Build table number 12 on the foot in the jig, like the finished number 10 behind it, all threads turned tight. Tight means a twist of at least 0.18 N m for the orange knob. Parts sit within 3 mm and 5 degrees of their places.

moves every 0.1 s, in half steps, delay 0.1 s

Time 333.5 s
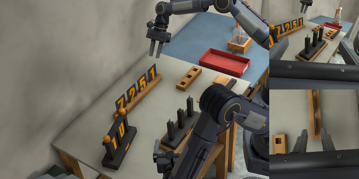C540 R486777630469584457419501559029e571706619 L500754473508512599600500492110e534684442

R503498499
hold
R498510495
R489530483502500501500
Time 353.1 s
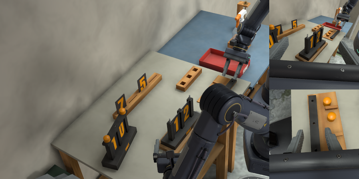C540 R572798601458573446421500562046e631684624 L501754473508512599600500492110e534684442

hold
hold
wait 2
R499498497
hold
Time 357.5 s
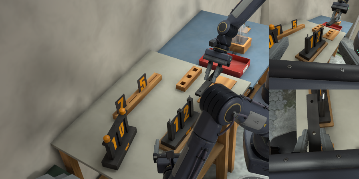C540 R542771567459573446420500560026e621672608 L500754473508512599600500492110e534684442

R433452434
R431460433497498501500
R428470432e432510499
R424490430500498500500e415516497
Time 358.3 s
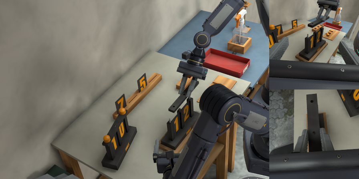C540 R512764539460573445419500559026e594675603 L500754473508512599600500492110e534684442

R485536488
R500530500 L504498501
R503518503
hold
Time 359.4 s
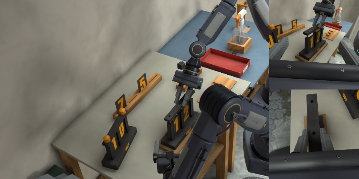C540 R509771535460573445419500559026e584679602 L500754473508512599600500492110e534684442

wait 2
R501500503
R499504502
R499508502
R500510500501500503500
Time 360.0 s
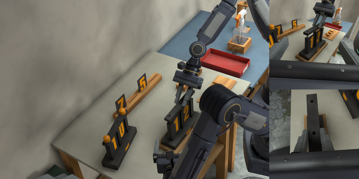C540 R509772536460573445419500559026e583679602 L500754473508512599600500492110e534684442

R502510501
R504510500
R504510501
R502510501
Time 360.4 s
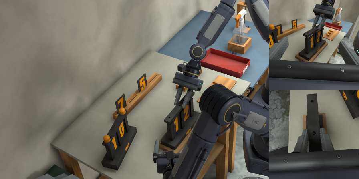C540 R509774536459573445419499559026e582681602 L500754473508512599600500492110e534684442

R502510501
R502510501
R504510501
R504508501
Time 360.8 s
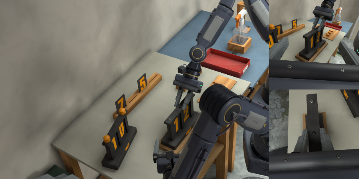C540 R509777536459573445419499559026e580682603 L500754473508512599600500492110e534684442

hold
hold
R502502501500500500517
hold
hold
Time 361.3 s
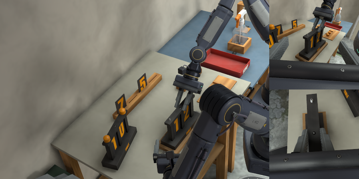C540 R509777536459573445419499559026e580683603 L500754473508512599600500492110e534684442

hold
hold
hold
R509488510
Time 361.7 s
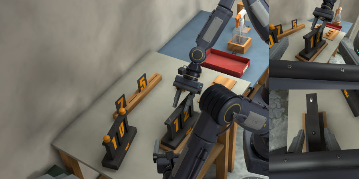C540 R509778536459573445419499559043e579683603 L500754473508512599600500492110e534684442

R519468522
R527456536504498500500
R534456541511494500500
R534466541520484503500
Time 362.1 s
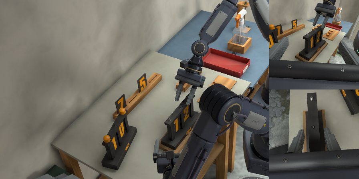C540 R512772541460574446419498558043e586679604 L500754473508512599600500492110e534684442

R532478540529468509500
R530492539538450517500
R530500539545432524500
R533508543549420529500e517500511
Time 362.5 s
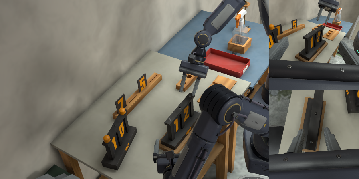C540 R518768549466582454408480532043e595673602 L500754473508512599600500492110e534684442

R534516545549414529500e516506519
R538522547546412526500
R539526549545408524500
R539526549543406521500
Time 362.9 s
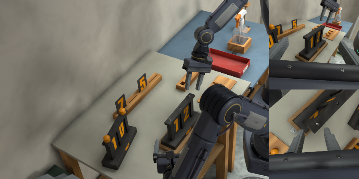C540 R525772558473590464415461465043e599674604 L500754473508512599600500492110e534684442

R539526549540404518500
R539528549537402516500
R537532549535402514500
R536534546532400510500
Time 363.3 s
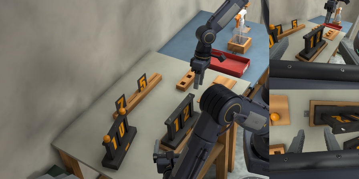C540 R532778568482595475465470411043e601676608 L500754473508512599600500492110e534684442

R535536543531400508500e492520527
R532538540528402504500e489524530
R532544538526398504500
R529544535523400500500
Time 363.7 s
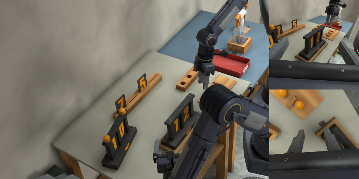C540 R538786577491599487534490406043e600680614 L500754473508512599600500492110e534684442

R526544532520398499500
R522542528516404498500
R519538522512416496500
R515530517510434497500
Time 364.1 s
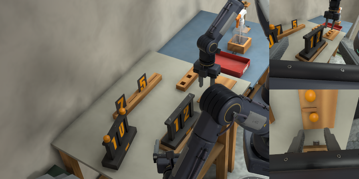C540 R543795584497600496586500450043e596685619 L500754473508512599600500492110e534684442

R510522512508454497500
R508514507505476498500
hold
R503500499500498500500
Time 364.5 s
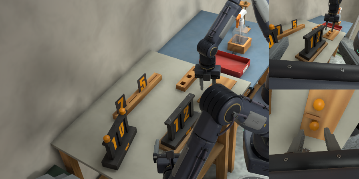C540 R545799586500600500597500477043e592689621 L500754473508512599600500492110e534684442

hold
hold
R502516501
R502534501e479524511
R502544501e472530513
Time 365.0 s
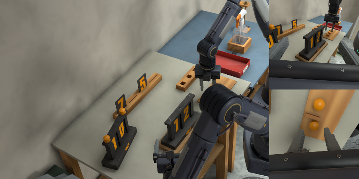C540 R545800586500600500597500477043e591690621 L500754473508512599600500492110e534684442

R502542501e473528509
R503538499e474522505
R503532499e479520505
R502518501
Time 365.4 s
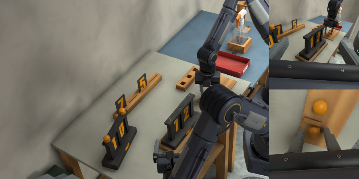C540 R545809586501600500597499477043e586695623 L500754473508512599600500492110e534684442

hold
hold
R503498499499500502460
R503498499499500502460
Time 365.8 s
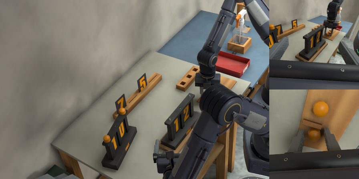C540 R545812586500600500597500477043e584697623 L500754473508512599600500492110e534684442

R502500501500500500460
R502500501500500500468
hold
hold
hold
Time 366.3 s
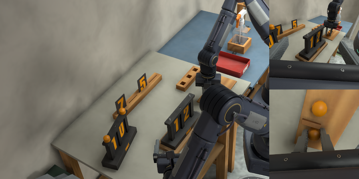C540 R545812586500600499597500477026e585697623 L500754473508512599600500492110e534684442

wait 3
R497476501502498501500
R496448500502494501500
R481424493502480501500
R468418483500464500500
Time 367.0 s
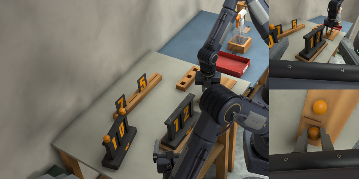C540 R545807586500600500598500478026e587694622 L500754473508512599600500492110e534684442

R448420474500444500500
R435428469498428499500
R426430463497418501500e467520498
R428432459499416502500e458524497
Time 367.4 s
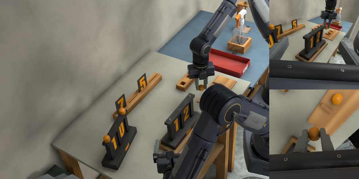C540 R535791581500600500599500515026e588691620 L500754473508512599600500492110e534684442

R429434449499416502500e449526487
R432442442499418502500e442526478
R436448433499414502500e435526469
R439452425501414503500e431526463
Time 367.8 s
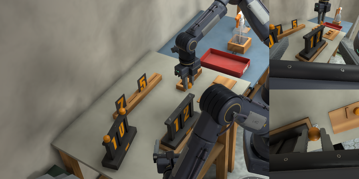C540 R520778570500600499574501567026e578696618 L500754473508512599600500492110e534684442

R446460417499416502500
R449468414499418502500
R453472409499416502500
R457476404499416502500
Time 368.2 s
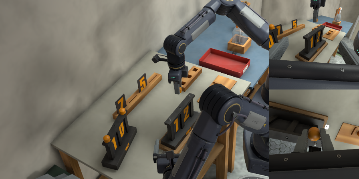C540 R508770554500600499523501597026e564701608 L500754473508512599600500492110e534684442

R463484400499416502500
R470492401500418500500e444534418
R475500403502428501500e451534417
R482506414501442503500
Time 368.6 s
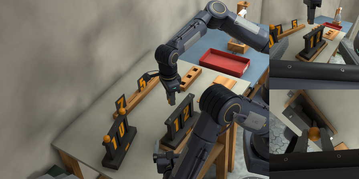C540 R500766533500600499464501593026e552707592 L500754473508512599600500492110e534684442

R491518441499462502500
R497530475499482502500
R500528496499494502500
R502518501
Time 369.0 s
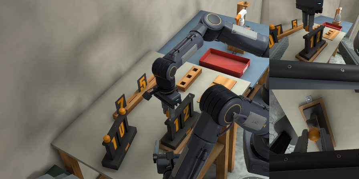C540 R497770520500600500438500578026e547712581 L500754473508512599600500492110e534684442

R504508501
hold
hold
hold
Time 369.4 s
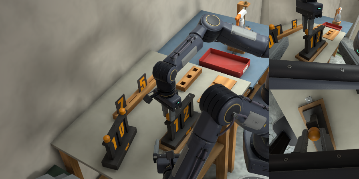C540 R497773520500600500437500578026e546713582 L500754473508512599600500492110e534684442

hold
R504502501501500498500
R506506502
R504510501
R504510501
R504508501
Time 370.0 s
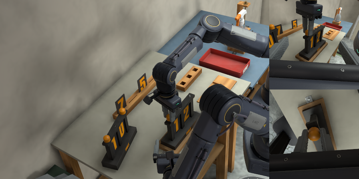C540 R497774520500600500437500578026e546713581 L500754473508512599600500492110e534684442

R504504501
R504498501
hold
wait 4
R504498501500546500500
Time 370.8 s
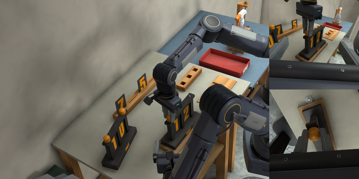C540 R497775520500600500437500578026e546713582 L500754473508512599600500492110e534684442

R504498501501592498500
R504498501501614498500
R503498499500618500500e504486491
R504498500500618500500
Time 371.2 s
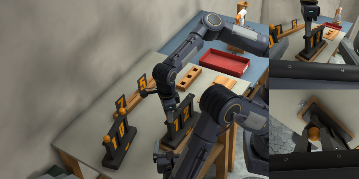C540 R497775520501600500494500600026e547710580 L500754473508512599600500492110e534684442

R504498501500618500500
R502498501500618500500
R502498501500616500500e506486490
R502498501500616500500
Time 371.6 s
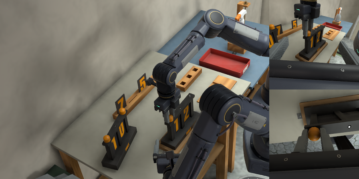C540 R497775520500600500570500571026e549706579 L500754473508512599600500492110e534684442

R504498501500620500500
R504498501502618501500
R502498501502616501500e508484486
R502498501500616500500
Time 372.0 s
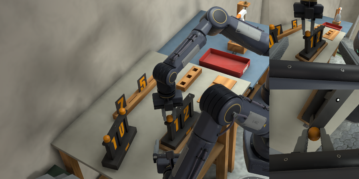C540 R497775520500600500600500495026e551702576 L500754473508512599600500492110e534684442

R502500501500618500500
R504498501502618501500
R504498501502618501500
R504498501500618500500e508486484
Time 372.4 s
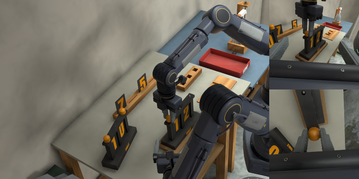C540 R497775520500600500563500422026e553698573 L500754473508512599600500492110e534684442

R503498503500616500500
R503500503500618500500
R504500501502618501500
R502498501503620499500
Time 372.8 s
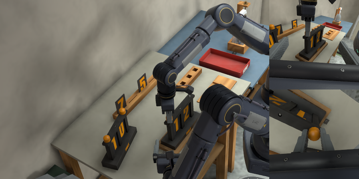C540 R497775520500600500485500401026e555694569 L500754473508512599600500492110e534684442

R502498501501618498500e507490477
R504498501500618500500
R504500501502620501500
R504500501502618501500
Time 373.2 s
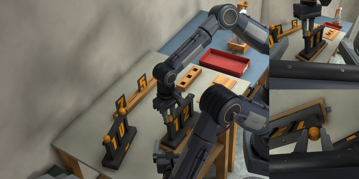C540 R497775520500600500416500445026e557691564 L500754473508512599600500492110e534684442

R504498501500618500500e509492476
R504498501500618500500
R504498501500618500500
R504498501500618500500
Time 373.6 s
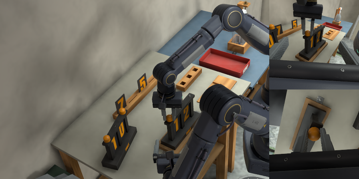C540 R497775520500600500403500526026e560689559 L500754473508512599600500492110e534684442

R504498501500610500500
R504498501500570500500
hold
hold
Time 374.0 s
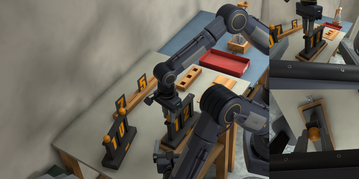C540 R497775520500600500437500578026e563687553 L500754473508512599600500492110e534684442

R502498501501500498500
hold
hold
R504498501499500502512
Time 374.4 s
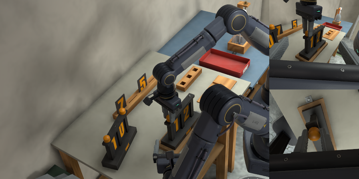C540 R497775520501600500437500578026e562687552 L500754473508512599600500492110e534684442

hold
hold
hold
hold
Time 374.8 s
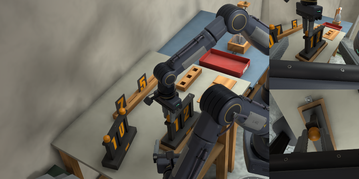C540 R497775520500600500437500578033e563687553 L500754473508512599600500492110e534684442

hold
R504500501500492500500
R504500501500454500500
R504500501500412500500
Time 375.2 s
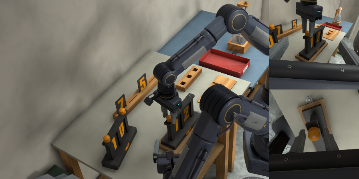C540 R497775520500600500433500575038e563687553 L500754473508512599600500492110e534684442

R502498501498390499500
R502498501498386499500
R502498501500384500500
R504498501500384500500
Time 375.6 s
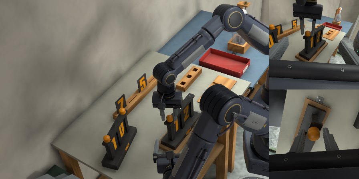C540 R497775520500600500400500508038e560688558 L500754473508512599600500492110e534684442

R504498501500384500500
R504498501500384500500e484516530
R502500501500386500500
R502500501498384499500
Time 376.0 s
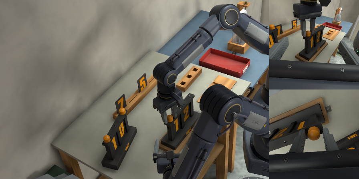C540 R497775520500600500427500432038e558690563 L500754473508512599600500492110e534684442

R504500501498384499500
R504498501500384500500
R504498501500382500500
R502498501500384500500
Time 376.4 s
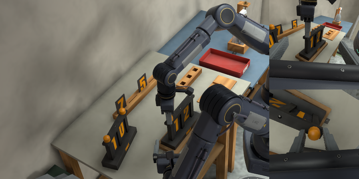C540 R497775520500600500501500400038e555694568 L500754473508512599600500492110e534684442

R502498501500384500500e486524525
R502498501499384502500
R504498501498386499500
R504500501500386500500
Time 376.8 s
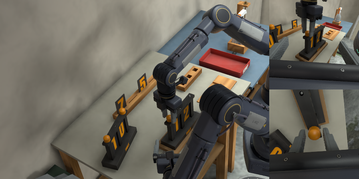C540 R497775520500600500574500433038e553698573 L500754473508512599600500492110e534684442

R502500501500386500500
R502498501500382500500
R502498501500386500500e488524515
R504500501500386500500
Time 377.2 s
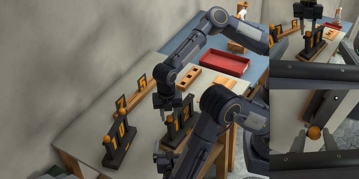C540 R497775520500600500600500508038e551701575 L500754473508512599600500492110e534684442

R504500501498384499500
R504498501498384499500
R503498499497382501500e489524511
R502498501499382502500
